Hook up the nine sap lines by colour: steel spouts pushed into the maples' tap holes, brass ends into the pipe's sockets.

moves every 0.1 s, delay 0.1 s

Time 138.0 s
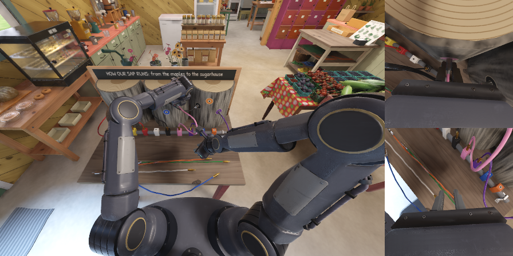C550 R505647338461583539558489581023e559536280 L475637414475587543587500550013e444573326 E500550

R502507495495494495500 L500499499
R502508495495493495500e501504510 L500498499
R502509495495493495500e501505511 L500496497
R503509495495494495500e499504511 L502492495501500500497
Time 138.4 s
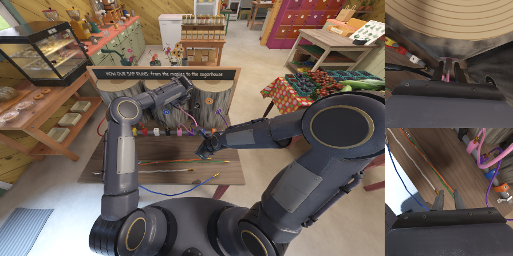C550 R506651336463588530550491586023e559537283 L475637414475587543587500549026e444573326 E500550

R503508495495493495500 L504488493
R503508496496493495500 L505482490
R503509495496493494500 L507473485e499489493
R503508495496493493500 L507464479
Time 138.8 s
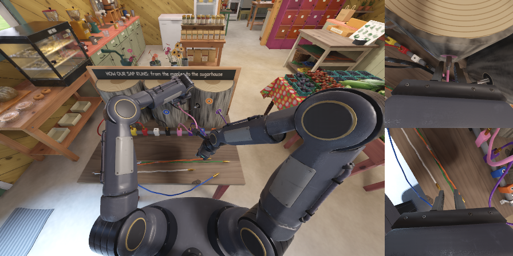C550 R507655335467592521541494591023e558538287 L476632411475586544587500549023e444570324 E500550

R503507495496493493500 L498462472500498500500
R504507496497494494500 L486465466500495500500
R505508497497494494500 L471478465500493501500
R504508497497493493500 L460491466500492500500
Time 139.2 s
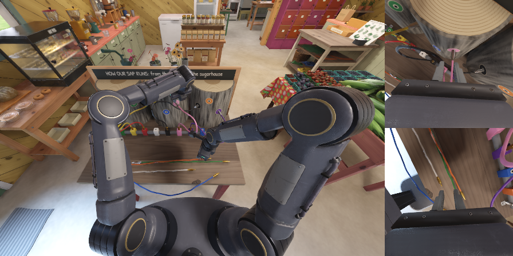C550 R508658333474596513531496595023e555539290 L475618401474586543585500552023e439560316 E500550

R504507497498493493500 L455498467500492500500
R504506497498494493500 L453499467500491500500e471484471
R506506497498494492500 L453499466500491501500e472485469
R505506498498494492500 L454500468500491500500
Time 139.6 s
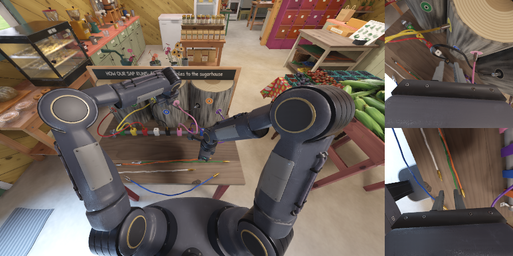C550 R511661332483598507521497598023e551541292 L458615387469586541579500562023e427551303 E500550

R505506498498494492500 L455500467500491500500
R506506498499495492500 L455500467500491500500
R506506498499495492500 L455502466500491501500
R506505498499495491500 L456505466500490500500
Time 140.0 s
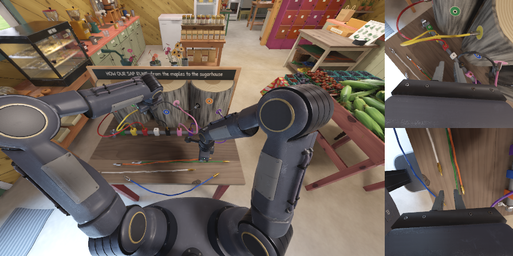C550 R513664332495600503513498599023e545542294 L438616374464586537570499571023e419545288 E500550

R507505499499495491500 L457510465500489500500
R506504499499495491500 L459513464500488500500
R506504499500495491500 L462518463499487500500
R507504499500496491500 L463522463499486500500
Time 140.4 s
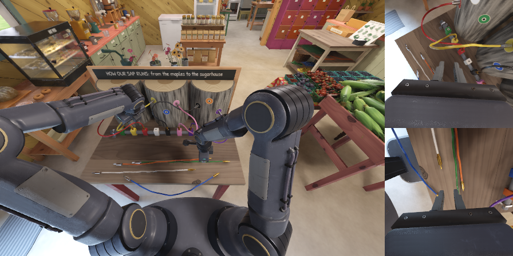C550 R515666332507600501505498600023e538543295 L420620360458585531559499581023e416541274 E500550

R507504499500496491500 L466525464500486500500
R507503499500496491500 L468527465500486500500
R507503499500497491500 L469531468500485500500
R507502499500497491500 L470537471499485499500
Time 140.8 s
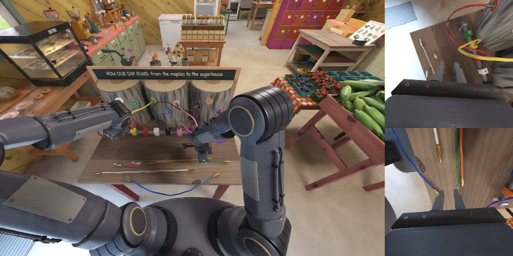C550 R518668332522598502498498600023e529545296 L403632343453586520538499592023e415539267 E500550

R507502500500497490500 L474542477499487499500
R507502500501497490500 L477546481500488500500e485514524
R507502499501497491500 L481548488500489500500
R507501499500497491500 L484550493500490500500
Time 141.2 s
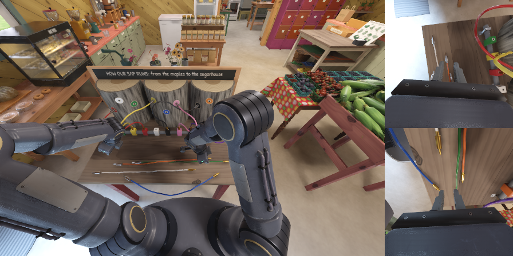C550 R521669332535594504494498600023e521548295 L392650334450586510520500598023e410544276 E500550

R506501499500498492500 L485551496500490500500
R506501499500498493500 L486551498500490500500
R505500499500498494500 L489545501500492500500
R504500499500499495500 L492540504500494500500e486532530
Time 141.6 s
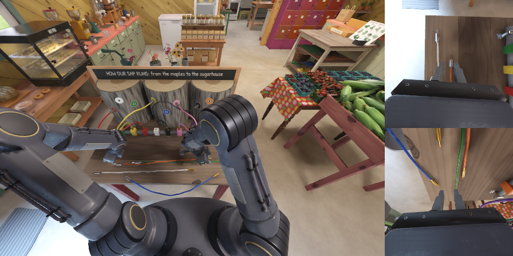C550 R523670332544590505490499600023e517550294 L387670333450586504507500600023e405553289 E500550

R503500499500500496500 L495527509500496500500
L498515511
R502500499500499499500 L501505508501500500500
hold
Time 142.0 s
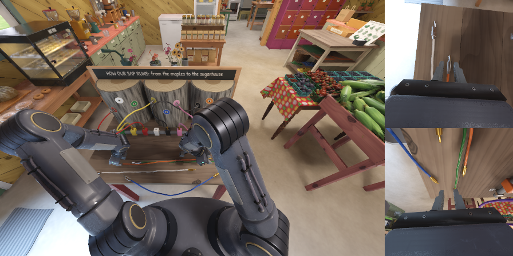C550 R524670332550587505489500599023e514551294 L384682336450587500501501600023e401564299 E500550

hold
hold
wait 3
R502500499
hold
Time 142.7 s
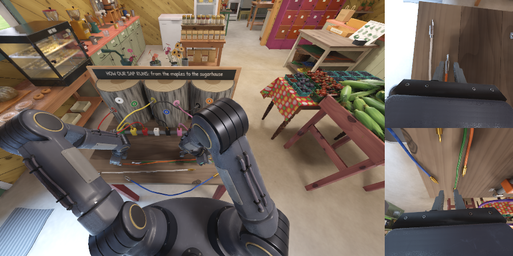C550 R524670332550587506489500599023e514551294 L384683337450587501501500600023e401564299 E500550

hold
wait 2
R501502500499500499500e504502507
R502505500498499498500e508506515
R503509502497499498500e512510523
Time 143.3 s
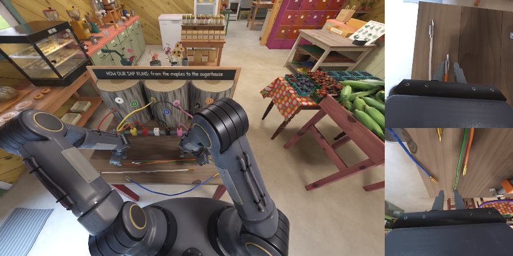C550 R525671332551586505488501599023e515552297 L384683337450587501501500600023e401564299 E500550

R503512504497498498500e516513529
R503515507497498498500e521518534
R501515510497498498500e526521535
R500514513499499500500e531524535
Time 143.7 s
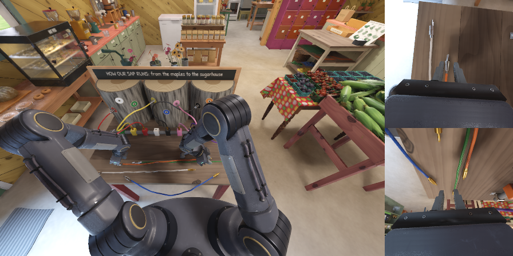C550 R525676334553585502486506599023e521557306 L384683337450587501501500600023e401564299 E500550

R499513516501500501500e533524533 L501498499
R499511518503501502500e534524529
R499508519504502503500e532522524
R500505517504502503500e528518517
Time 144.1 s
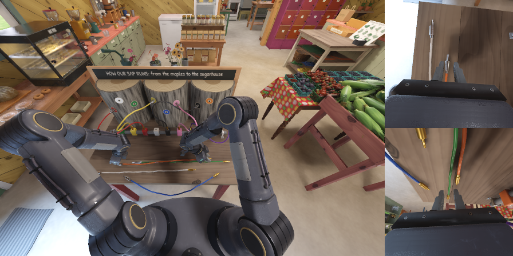C550 R525682342552585503486505599023e537569322 L384683337450587501501500600023e401564299 E500550

R501503513503502503500e521514512
R501501507502502502500e513509507
R501499503e506504503
R501500500501500500500
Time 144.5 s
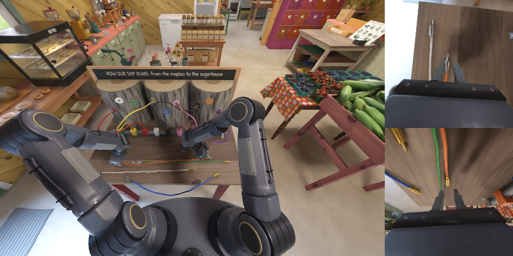C550 R524683346550587505489501599023e543572325 L384683337450587501501500600023e401564299 E500550

hold
hold
hold
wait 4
R500504498500501500497 L502502499
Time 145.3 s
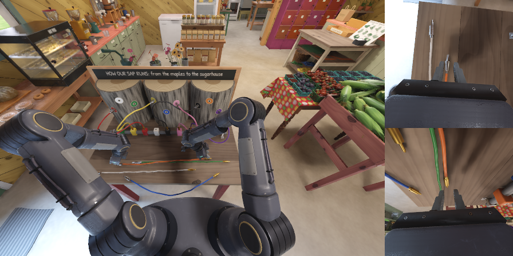C550 R525683347550587505489500599023e543573325 L384683337450587501501500600023e401564299 E500550

R499509497500502500500 L502506498
R499512497500503500500 L503510498
R499511497 L503512497
R500510498 L503510498
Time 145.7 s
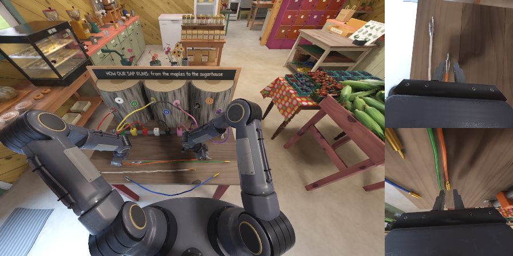C550 R524687346550586504492500600020e542575326 L385686337450587501501500600023e401566301 E500550

R500509500 L502508498
R500507501 L502506498
R501504502 L501506499
R501504501 L501506499
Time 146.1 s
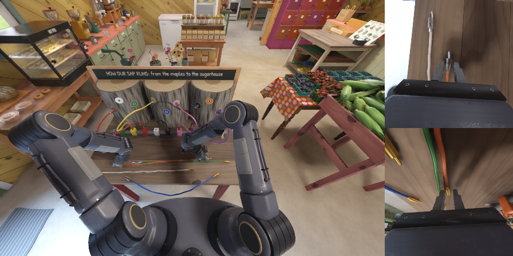C550 R524690346550587504492500600020e540578328 L385690336450587501501500600023e400568303 E500550

R501505500 L501506499
R501505499 L501505499
R501504499 L501504499
hold
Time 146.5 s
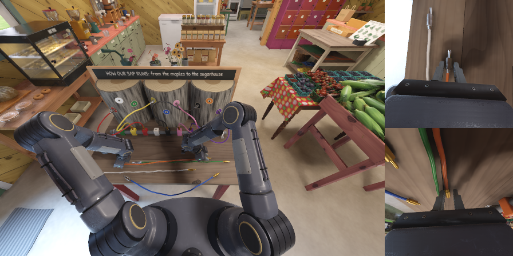C550 R524692347550587504492500600020e540579328 L385692336450587501501500600023e400571305 E500550

hold
R501500499500501500480 L501500499500500500477
hold
hold
hold
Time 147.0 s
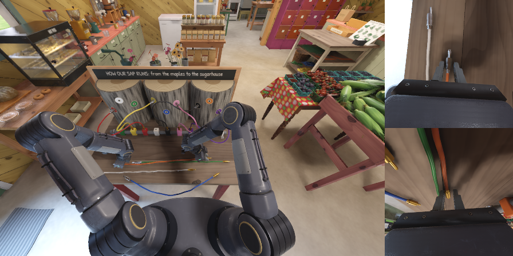C550 R524693347550586503493500600013e539580329 L385693336450586501501500600015e400571305 E500550

hold
hold
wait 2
R501492499 L500492499
R501482497500500501500e508488495 L501483498
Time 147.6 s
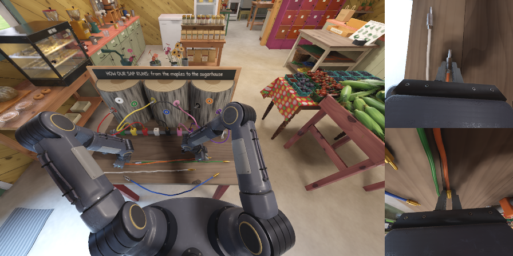C550 R524692347550586503493500600012e540579328 L385692336450587500501500600014e400570305 E500550

R500469492501501503500e515476489 L501470493500502500500
R500462483503502505500e520468484 L502462486500505500500
R498464473505505510500e524464478 L503463477500511500500
R496469467506507514500e524460472 L505466471500516500500
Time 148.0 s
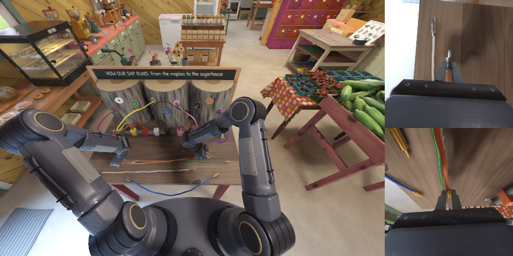C550 R524682343547588504494498600012e545570324 L385682333450587502504500600014e402562297 E500550

R495466474506508516500e526460466 L506463477500519500500
R495460487506508517500e530462462 L509456489500519500500
R500460497506508516500e535469462 L517453500499520500500
R506467502506508514500 L526457507499519500500
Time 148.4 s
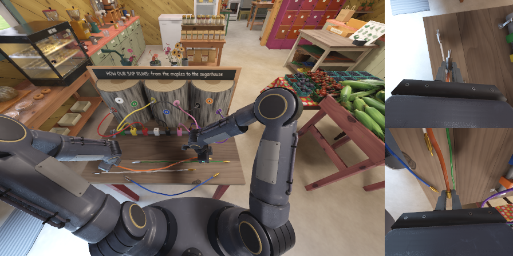C550 R521665334524596510508488599012e560551307 L388664325453587517533500594014e409544274 E500550

R512477504505508512500 L537465512499518499500
R517485505505507510500 L547473514499517499500
R522492506505506508500 L552479515499516499500
R525495507505506507500 L553481515499515499500
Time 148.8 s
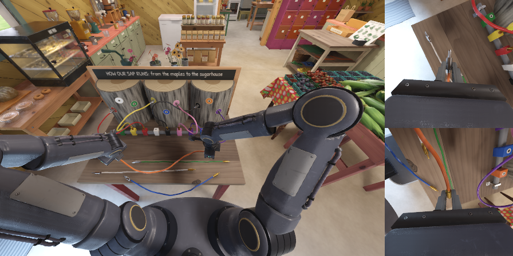C550 R525656335511598515520483597012e569546297 L402651330459587526554501584014e414539266 E500550

R526496507505507507500 L553482515499514498500
R526495508505507508500 L554482515499514498500
R526496508505507508500 L555482515499515498500
R526496508505507507500 L555482515499515498500
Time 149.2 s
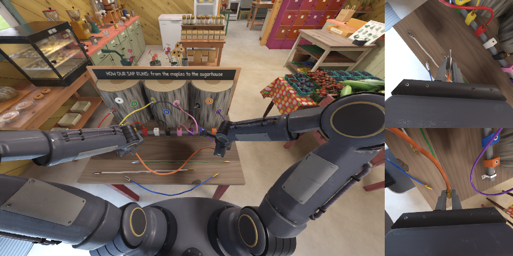C550 R537654339501598522532479592012e578543286 L427642337467589533572501569014e417538268 E500550

R526496507506506507500 L554482515499515498500
R525495508506506507500 L553482514499515498500
R523496509506506508500 L553482514499514498500e503505522
R520497510505506508500 L553482515499514498500
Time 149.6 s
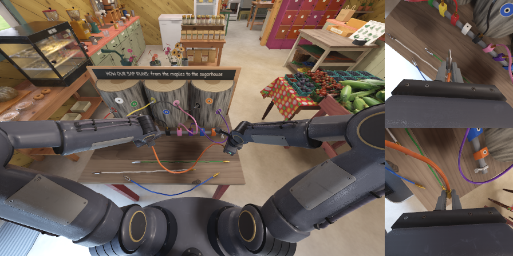C550 R546653342494596529542476588012e582542280 L447636343476590537584500554014e418539272 E500550

R516497512506505508500 L553482518500516498500
R512497515506505509500 L550483520501517498500
R508498520506505511500 L543485522501516498500
R503499526507505514500 L536488524501515499500
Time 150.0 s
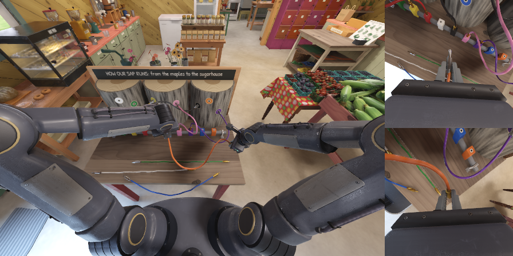C550 R554652349484591539553475581011e587544277 L471628352489590541595498531014e422542286 E500550

R497499531508505515500 L526491526501514499500
R492499534508505517500 L520492526502514499500
R487499537508504518500 L516493527502514499500e500511520
R484499539508504518500 L515494528502514500500e499513521
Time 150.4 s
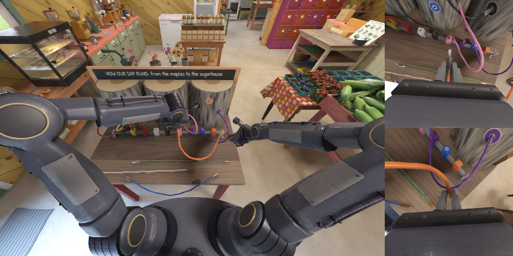C550 R553652360469582548562479576011e595550281 L481625361497590543599497513014e423545292 E500550

R482499540508504518500 L514495529502513500500
R482499539507504518500 L513495528502513500500
R482504541507504519500 L512494528502513500500
R483511542506504517500 L512495526502512500500
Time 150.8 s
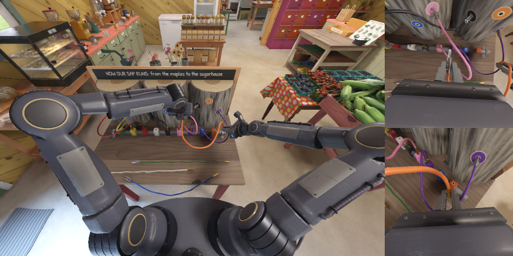C550 R546652377453566558571489570011e608567290 L488622374506589545600497493014e424550301 E500550

R485521537505503513500 L510496522502511500500
R488528529503502509500 L508496517502509500500
R491526520502501505500 L505496512501506500500
R495518511501500502500 L504497507501504499500
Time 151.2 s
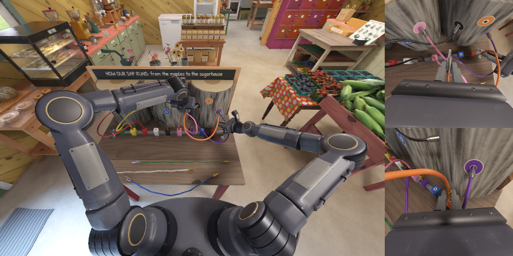C550 R540660393444552564575499566011e615592301 L492621383513588546597497477014e425555307 E500550

R497509505 L502498503
hold
L499499499
hold
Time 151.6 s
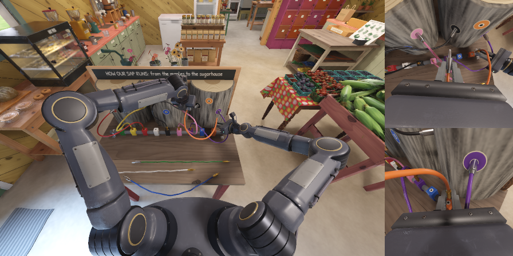C550 R539665397443550565575500566011e615599304 L493620386515588546596497474014e425556308 E500550

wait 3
R498499499
R498498499 L498500498
R498498499
hold
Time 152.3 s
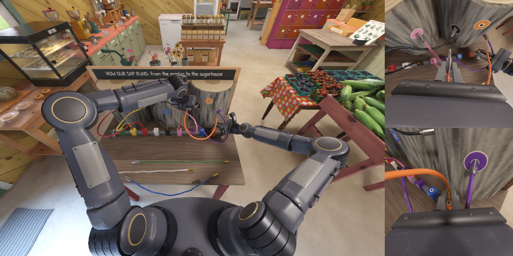C550 R539665397443550565575500566011e614599304 L493621386515588546596497474014e425556308 E500550

L500499499
hold
R499503498
R497509497
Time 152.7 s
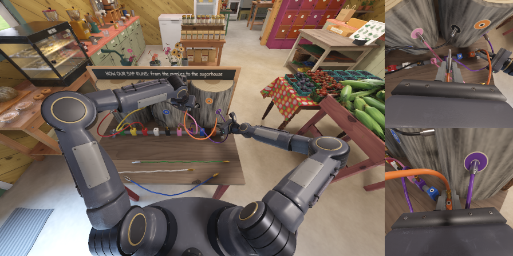C550 R539665397443550565575500566011e614599304 L493621386515588546596497474014e425556308 E500550

R497513497
R497514497
R499513498
R499513498
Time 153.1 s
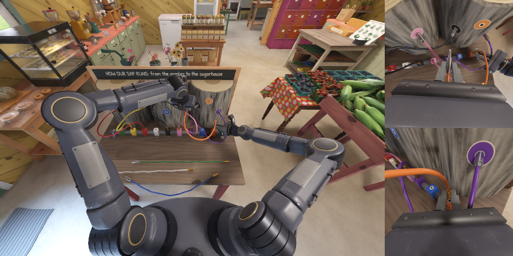C550 R538671396443550565575500566011e615604305 L493621386515588546596497474014e425556308 E500550

R499511499
R499510499499500500500
R500509498
hold
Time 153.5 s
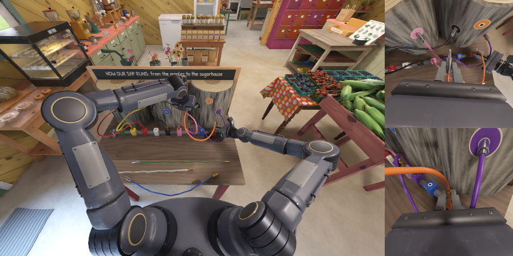C550 R538674396443550565575500566012e615607305 L493621386515588546596497474014e425556308 E500550

hold
hold
hold
R500510497497500499500
R500515497496500498500
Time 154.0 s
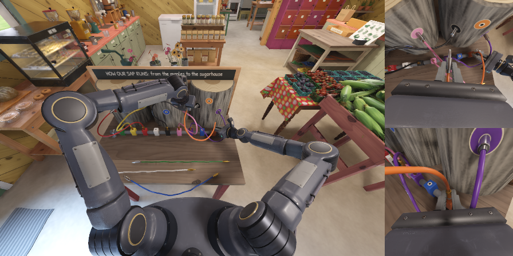C550 R538675396443549565575500566012e615608305 L493621386515588546596497474014e425556309 E500550

R501520496495500498500
R501524496495499498500
R501524495494499498500
hold
